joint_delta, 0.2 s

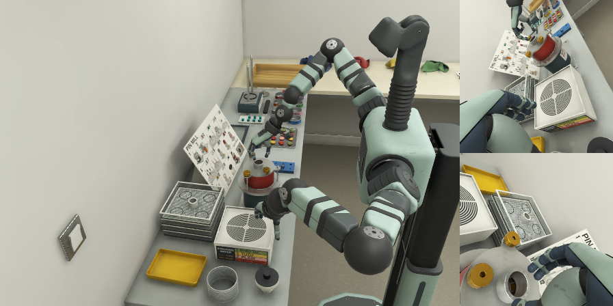R joints 141 45 21 123 24 12 -46, 479 -235 246, -1 -1 -100, 95 31 -1, 36, tips 13 15 104, 20 63 105, 5 64 105, -8 34 55. L joints 134 72 54 132 48 -12 -85, 387 200 294, 0 0 -100, -50 87 0, 81, tips 13 11 103, 18 -89 104, 3 -90 105, -11 -90 102. Torso joints 818. Base. Camera 290 1048 1118, 20 -81 -55, -98 -20 -5

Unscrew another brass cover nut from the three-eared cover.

R471418534482629567808500t500500500i500500500m500500500r500500501 L500500500500500500500500t500499500i500500500m500500500r500500500 B500500500
